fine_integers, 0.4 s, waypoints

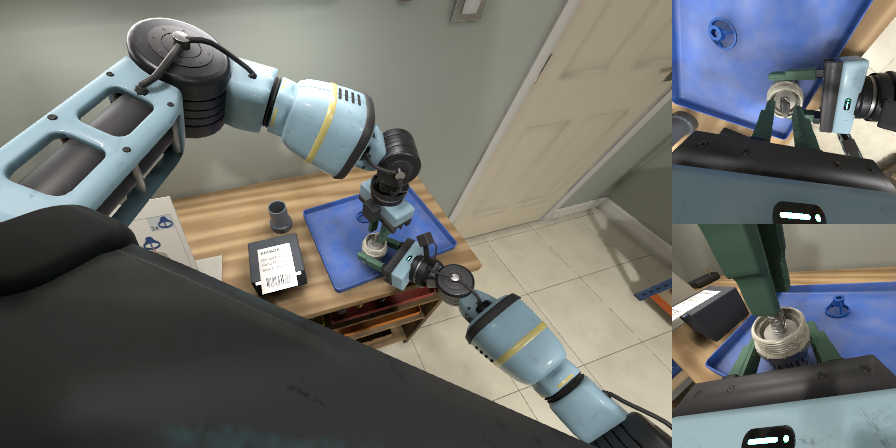R 496 87 48, 27 93 -25, 96 -27 0, 60. L 497 76 117, 0 2 -100, -56 -83 -1, 25. Base. Head 23 52. Camera 139 29 585, 57 24 -78, 39 -92 0
49571,8663,4804,-16175,-12196,-12553,6038,49670,7624,11661,-29874,9228,107,2506,0,0,0,4003,9000

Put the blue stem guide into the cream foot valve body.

49531,8670,4806,-16156,-12192,-12558,4978,55610,10841,13201,-29867,9226,122,3122,-8,-24,1,3991,8983
